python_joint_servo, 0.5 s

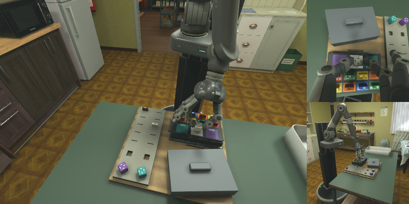R joints -21 30 16 137 -128 28 -146, 479 222 107, 48 5 -88, 31 -94 12, 21, tips 0 -23 176, 30 99 175, 0 21 178, -30 95 176. Torso joints 836. Base. Camera 898 282 580, -61 -41 -68, -54 84 -1
arm.servo_j([-0.365, 0.523, 0.282, 2.396, -2.229, 0.494, -2.542])
arm.gripper.move(0.021)
arm.move_thumb(0.000, -0.023, 0.176)
arm.move_index(0.030, 0.099, 0.175)
arm.move_middle(0.000, 0.021, 0.178)
arm.move_ring(-0.030, 0.095, 0.176)
torso.move(0.836)
base.move(0.000, 0.000, 0.000)

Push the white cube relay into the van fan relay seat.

arm.servo_j([-0.364, 0.572, 0.289, 2.383, -2.279, 0.531, -2.505])
arm.gripper.move(0.006)
arm.move_thumb(0.000, -0.001, 0.166)
arm.move_index(0.030, 0.098, 0.175)
arm.move_middle(0.000, -0.012, 0.162)
